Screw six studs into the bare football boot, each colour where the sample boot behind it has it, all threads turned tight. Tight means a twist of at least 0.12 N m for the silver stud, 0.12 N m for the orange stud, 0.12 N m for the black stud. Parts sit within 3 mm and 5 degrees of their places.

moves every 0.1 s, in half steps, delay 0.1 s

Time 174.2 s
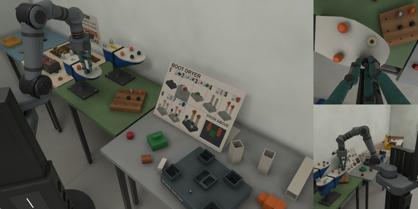C540 R395688549500600500598500518022e372592499

R500500500500600500500
R500500500500584500500
R500500500498564498510
R500500500498536500508
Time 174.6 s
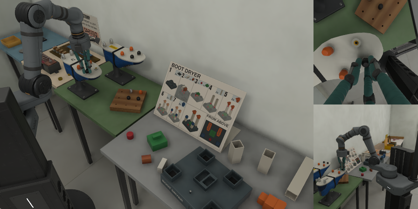C540 R395688549500600500588500453022e371592499

R500500500500512500500
hold
hold
hold
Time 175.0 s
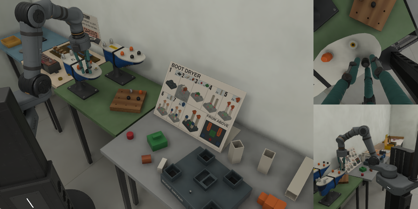C540 R395688549500600500583500444030e370592500

hold
R500500500500464500500
R500500500500428500500
R500500500500406502500
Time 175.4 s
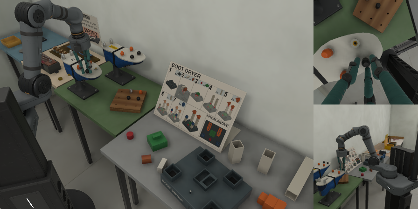C540 R394688549500600500592500460030e370592500

R500500500500396502500
R500500500500394500500
R500500500500394500500
R500500500500392500500e513506491
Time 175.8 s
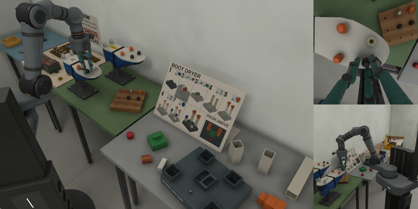C540 R394688549500600500594500535030e372592499

R502500500500392502500
R502498498500394502500
R500500500500394502500
R498500502500392500500
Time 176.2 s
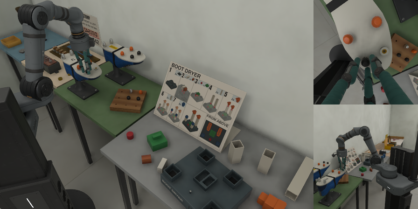C540 R395688548500600500540500592030e374593497

R500500500500394500500
R502500500500394500500
R500500500500392500500
R500500500498392500500
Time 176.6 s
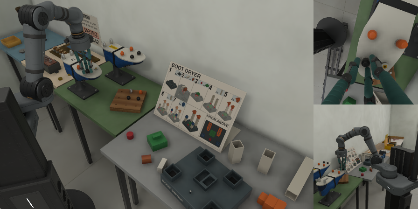C540 R395688549500600500461500592030e374594497

R500500500498392502500
R500500500500394502500
R500500500500394500500
R500500500500394500500e507506496
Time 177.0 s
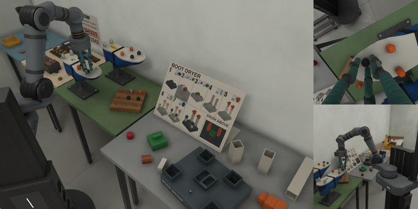C540 R395688549500600500407500536030e375594496

R500500500498394500500
R502500500498392502500
R500500500500392502500
R498500500500394500500
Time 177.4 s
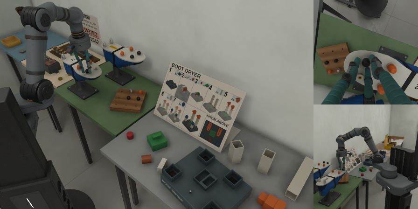C540 R395688549500600500409500458030e376595496

R500500500500394500500
R500500500500392500500
R500500500500400500488
R500500500500434500500
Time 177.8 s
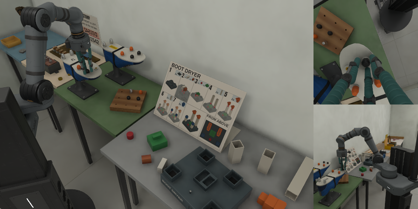C540 R394688549500600500467500405030e376595495

R500500500498472500500
hold
R500500500500500500500
hold
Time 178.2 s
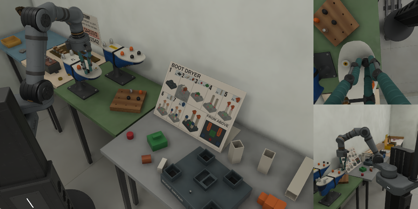C540 R394688549500600500488500401022e376595496

hold
R500500500500534500500
R500500500500570500500
R500500500500590500500e504502499
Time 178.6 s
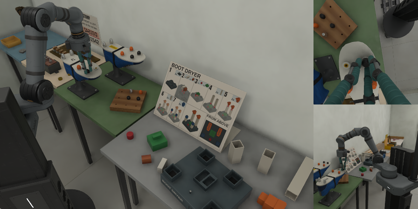C540 R394688549500600500471500404022e376595496

R500500500500598500500
R500500500502602500500
R500500500500604500500
R500500500500602500500
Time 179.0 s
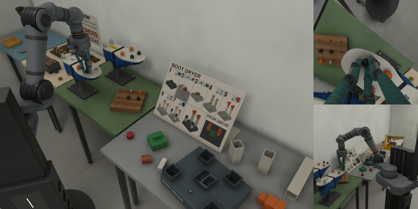C540 R395688549500600500414500449022e377595496

R500500500500602500500
R500500500500604498500
R500500500500602498500
R500500500500602498500
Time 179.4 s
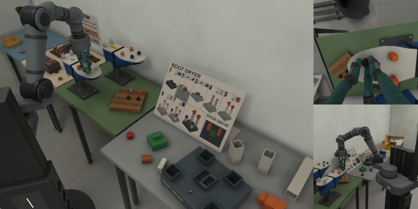C540 R395688549500600500403500524022e376594496

R500500500500604500500e500502498
R500500500500604498500
R500500500500602498500
R500500500500602498500
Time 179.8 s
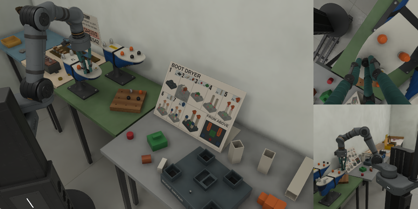C540 R395688549500600500447500585022e375594497

R500500500500604498500
R500500500500604498500
R500500500500602498500
R500500500500602498500e498498500
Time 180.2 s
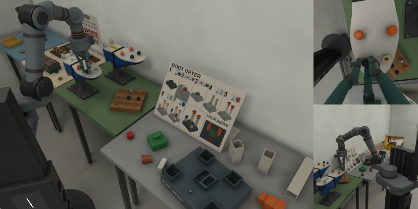C540 R395688549500600500522500598022e374593497

R500500500500602498500
R500500500500604500500
R500500500500604498500
R500500500500604498500
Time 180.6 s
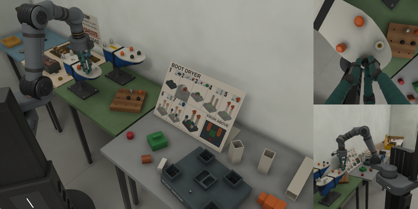C540 R395688549499600500584500554022e373593498

R500500500500602500500
R500500500498602500500
R500500500498598498500e497500505
R500500500500568498500
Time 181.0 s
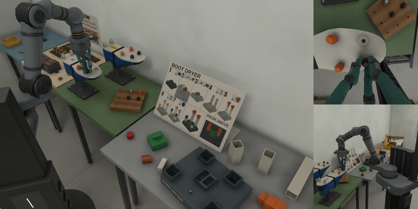C540 R395688549500600500598500480022e371592499

R500500500500536500500
R500500500500522500500
R500500500500520500500
R500500500500520500500
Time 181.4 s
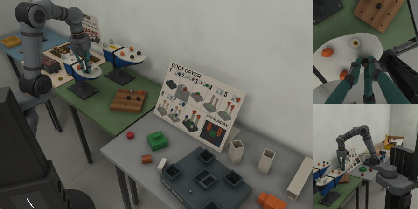C540 R395688549500600500588500453022e371592499

R500500500498518500510
R500500500500510500508
hold
R500500498500500500500
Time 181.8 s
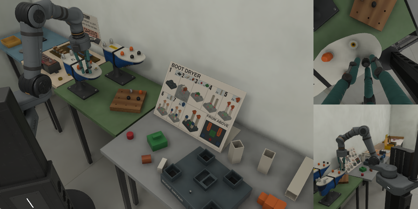C540 R395688549500600500583500444030e371592499

hold
hold
R500500502500464500500
R500500500500426500500
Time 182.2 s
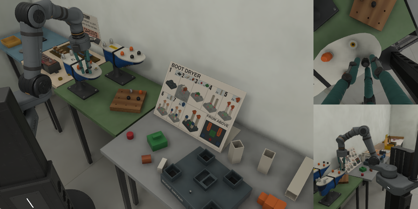C540 R395688549500600500585500447030e371592499

R500500500500406500500
R500500500500398500500
R500500500500394500500
R500500500500394500500
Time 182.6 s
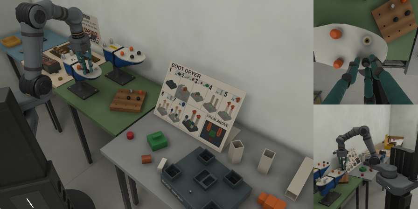C540 R394688549500600500599500516030e372592499

R500500500500394502500
R502500500500394502500e513506493
R502500500500394500500
R500500500500392500500
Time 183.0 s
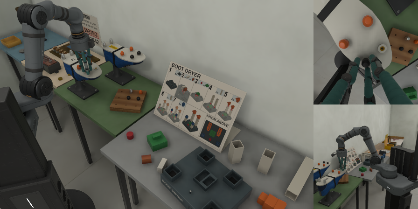C540 R395688549500600500558500582030e373593498

R498500500500392502500
R500500500498394502500
R502500500500394500500
R500500500500394500500
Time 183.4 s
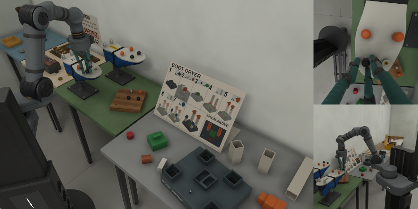C540 R395688549500600500481500598030e374594497

R500500500500394500500
R500500500500392500500
R500500500500394502500
R500500500498394502500e510508498
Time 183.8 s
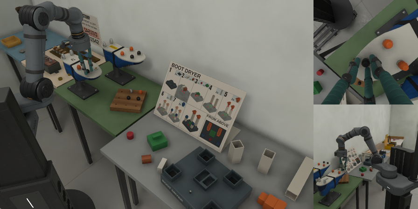C540 R394688549500600500416500554030e375594496

R500500500498394500500
R500500500500392500500
R500500500500394500500
R500500500500394500500
